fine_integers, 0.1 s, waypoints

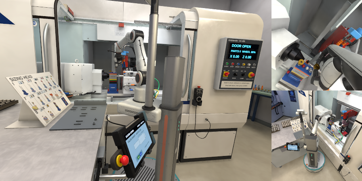R 645 -382 1205, 2 -1 -100, 65 -76 2, 11, tips 24 42 155, 25 85 157, 9 64 88, -14 61 79, -31 59 72. Base. Camera -393 911 1273, 49 -85 -20, -86 -51 4
64524,-38195,120503,29318,10777,151,1067,2422,4220,15487,2526,8458,15673,923,6376,8847,-1421,6112,7921,-3099,5935,7216,0,0,0

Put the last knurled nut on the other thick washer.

64822,-38413,119970,29198,10716,208,0,2496,4858,15276,2640,7786,15339,925,6291,8903,-1442,6152,7855,-3016,5870,7332,3,2,-2
